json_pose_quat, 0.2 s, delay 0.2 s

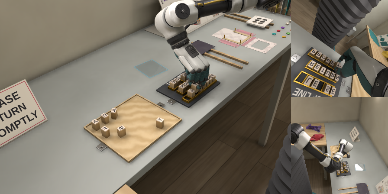R 283 -389 52, 0 0 -100, -38 93 0, 7, tips 16 31 124, 16 61 125, 7 45 62, -10 43 56, -22 41 51. Base. Camera 737 274 604, -31 -74 -60, -91 41 -3
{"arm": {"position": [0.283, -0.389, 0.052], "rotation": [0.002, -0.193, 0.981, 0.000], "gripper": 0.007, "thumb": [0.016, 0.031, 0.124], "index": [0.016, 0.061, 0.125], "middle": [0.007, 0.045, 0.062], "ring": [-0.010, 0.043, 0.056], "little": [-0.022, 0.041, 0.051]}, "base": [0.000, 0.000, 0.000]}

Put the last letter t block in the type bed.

{"arm": {"position": [0.282, -0.388, 0.042], "gripper": 0.000, "thumb": [0.017, 0.042, 0.121], "index": [0.017, 0.051, 0.122], "little": [-0.021, 0.041, 0.052]}, "base": [0.000, 0.000, 0.001]}
